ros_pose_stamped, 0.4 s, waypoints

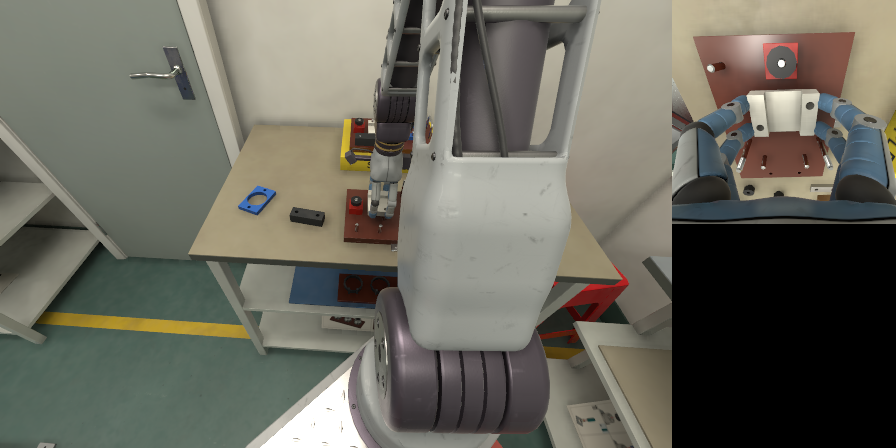R 627 -272 54, 1 -1 -100, 73 -68 1, 71, tips 18 -44 147, 18 43 147, -18 43 147, -18 -44 147. Base. Camera 287 141 543, 52 -42 -74, -63 -78 0
pose: {position: {x: 0.6273, y: -0.2725, z: 0.0540}, orientation: {x: 0.916, y: 0.401, z: 0.003, w: 0.005}}
gripper: {position: 0.0710}
thumb: {thumb_x: 0.0184, thumb_y: -0.0437, thumb_z: 0.1465}
index: {index_x: 0.0184, index_y: 0.0433, index_z: 0.1467}
middle: {middle_x: -0.0184, middle_y: 0.0433, middle_z: 0.1466}
ring: {ring_x: -0.0184, ring_y: -0.0435, ring_z: 0.1466}
base: {forward: 0.0000, left: 0.0000, turn_left: 0.000}

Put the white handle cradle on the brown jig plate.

pose: {position: {x: 0.6269, y: -0.2723, z: 0.0429}, orientation: {x: 0.916, y: 0.401, z: 0.003, w: 0.005}}
gripper: {position: 0.0562}
thumb: {thumb_x: 0.0184, thumb_y: -0.0335, thumb_z: 0.1457}
index: {index_x: 0.0184, index_y: 0.0267, index_z: 0.1450}
middle: {middle_x: -0.0184, middle_y: 0.0261, middle_z: 0.1448}
ring: {ring_x: -0.0184, ring_y: -0.0255, ring_z: 0.1446}
base: {forward: 0.0001, left: 0.0001, turn_left: 0.000}
